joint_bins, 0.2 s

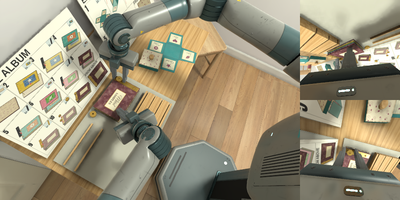R joints 86 19 -91 81 -93 87 143, 675 -65 50, 0 0 -100, -99 -16 0, 35. L joints 72 38 -91 132 -153 75 -106, 586 63 49, 65 -30 -70, 43 90 0, 0. Torso joints 639. Base. Camera 433 277 732, 11 -42 -90, -86 -50 13

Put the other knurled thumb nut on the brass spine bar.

132 126 130 127 131 132 128 70 128 128 128 128 128 128 128 1 128 128 128 128
